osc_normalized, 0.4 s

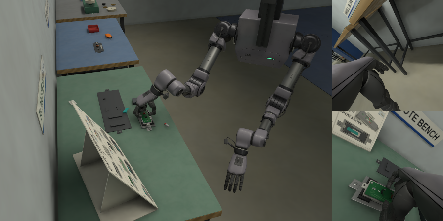R 601 -442 818, 3 0 -100, 54 -84 2, 19, tips 15 22 108, 23 69 110, 5 45 65, -12 42 58, -28 39 52. L 623 27 596, 0 0 -100, -100 -1 0, 96, tips 15 12 123, 26 -105 124, 5 -106 125, -16 -106 122, -40 -102 103. Base. Camera 1644 136 1673, -75 -33 -57, -41 91 0

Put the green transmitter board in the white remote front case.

[0.000, 0.000, 0.000, 0.000, 0.000, 0.000, 0.57, -0.003, -0.031, 0.008, 0.000, 0.036, 0.011, 0.000, 0.000, 0.000, 0.000, 0.000, 0.000, 0.000, 0.000, 0.000, 0.000, 0.000, 0.000, 0.000, 0.000, 0.000, -1.00, 0.000, 0.000, 0.000, 0.000, 0.000, 0.000, 0.000, 0.000, 0.000, 0.000, 0.000, 0.000, 0.000, 0.000, 0.000, 0.000, 0.000, 0.000]
